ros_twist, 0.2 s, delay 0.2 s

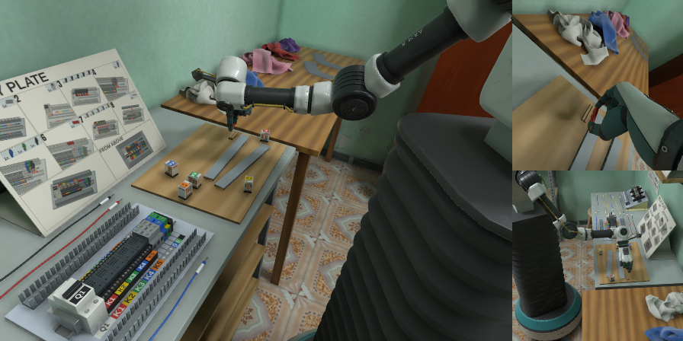R 406 -574 844, 0 0 -100, -27 -96 0, 18, tips 15 24 124, 15 70 125, 7 45 63, -10 42 56, -22 42 51. Base. Camera 422 356 1322, -10 -81 -57, -99 4 11

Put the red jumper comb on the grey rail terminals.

twist: {linear: {x: 0.068, y: 0.199, z: 0.027}, angular: {x: -0.01, y: 0.01, z: 1.31}}
gripper: {position: 0.003}
thumb: {thumb_x: 0.000, thumb_y: 0.000, thumb_z: 0.000}
index: {index_x: 0.000, index_y: 0.000, index_z: 0.000}
middle: {middle_x: 0.000, middle_y: 0.000, middle_z: 0.000}
ring: {ring_x: 0.000, ring_y: 0.000, ring_z: 0.000}
little: {little_x: 0.000, little_y: 0.000, little_z: 0.000}
cmd_vel: {linear: {x: 0.000, y: 0.000}, angular: {z: 0.00}}
